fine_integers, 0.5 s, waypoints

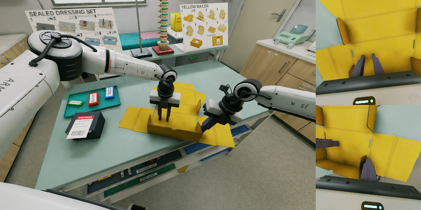R 479 -118 27, -2 29 -96, 2 -96 -30, 0. L 521 66 15, 0 0 -100, 1 -100 0, 28. Base. Camera 146 17 498, 68 15 -71, 21 -98 0
47872,-11775,2740,-28417,-345,220,0,52096,6637,1476,-31396,-126,-47,2796,0,0,0

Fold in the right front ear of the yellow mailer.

45439,-6711,1959,-29118,-314,429,15,52078,6722,-215,-31395,-122,-16,2800,8,-5,-3
